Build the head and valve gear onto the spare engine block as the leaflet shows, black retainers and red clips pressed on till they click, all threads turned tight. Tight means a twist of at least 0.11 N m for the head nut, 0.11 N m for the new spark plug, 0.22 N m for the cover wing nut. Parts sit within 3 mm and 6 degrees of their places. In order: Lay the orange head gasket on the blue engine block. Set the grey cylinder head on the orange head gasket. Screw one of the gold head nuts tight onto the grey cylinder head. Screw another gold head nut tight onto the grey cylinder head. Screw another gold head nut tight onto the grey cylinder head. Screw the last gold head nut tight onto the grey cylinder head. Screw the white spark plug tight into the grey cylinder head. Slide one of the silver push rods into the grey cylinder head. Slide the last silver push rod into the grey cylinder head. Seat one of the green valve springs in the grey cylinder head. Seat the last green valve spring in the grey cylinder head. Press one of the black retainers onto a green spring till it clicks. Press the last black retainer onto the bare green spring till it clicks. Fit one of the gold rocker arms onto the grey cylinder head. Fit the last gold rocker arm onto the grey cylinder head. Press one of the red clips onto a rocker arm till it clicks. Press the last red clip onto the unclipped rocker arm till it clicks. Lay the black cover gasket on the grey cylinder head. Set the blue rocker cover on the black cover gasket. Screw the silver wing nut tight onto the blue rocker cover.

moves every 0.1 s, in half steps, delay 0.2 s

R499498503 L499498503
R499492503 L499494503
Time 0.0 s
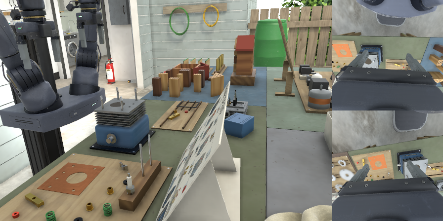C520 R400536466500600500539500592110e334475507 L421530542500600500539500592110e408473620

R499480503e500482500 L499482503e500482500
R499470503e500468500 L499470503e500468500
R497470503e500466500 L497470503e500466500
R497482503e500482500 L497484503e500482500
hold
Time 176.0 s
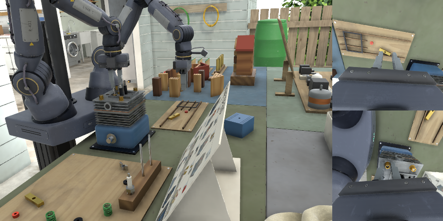C520 R447569510500600500599500512020e400471461 L516581538500600500474500403026e472480588

R497500499500390500500
R498498501500390500500
R498498501500390500500e519516474
R498498501500390500500
R497500499500390500500
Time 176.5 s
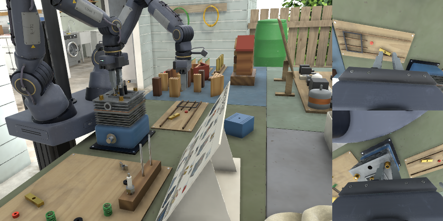C520 R447569510500600500545500589020e403474456 L515581539500600500474500403026e472480588

R497500499500390500500
R496500500500390500500e525522473
R498498501500392500500
R498500501500392500500
R498500501500392500500
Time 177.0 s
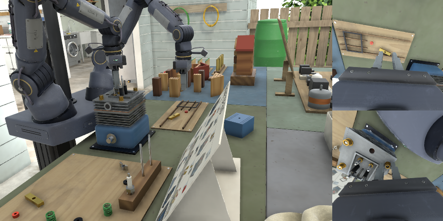C520 R447569510500600501450500587020e409479449 L515581538500600500474500403026e472480588

R498498501500394500500e529532471
R497498499500392500500
R497500499499390498500
R497500499499390498500e535540471
R498498501500390500500
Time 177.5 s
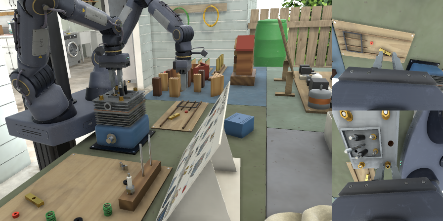C520 R447569510500600500400500508020e415487442 L516581538500600500474500403026e472480588

R498498501500390500500
R498500501500390500500e536548479
R496500500500392500500
R498500501500392500500
R498498501500394500500e535550486
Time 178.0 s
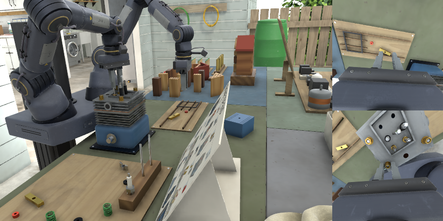C520 R447569510500600500439500421020e425499436 L515581538500600500474500403026e472480588

R498498501500392500500
R497500499500390500500
R497500499500390500500e532554494
R498500501500392500500
R498500501500394500500
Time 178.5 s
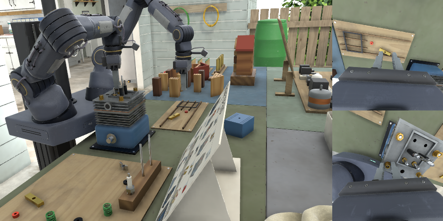C520 R447568510500600500532500405020e433512433 L515581538500600500474500403026e472480588

R498498501500398500500e529548500
R497498499500434500500
hold
hold
R496500502500500500480
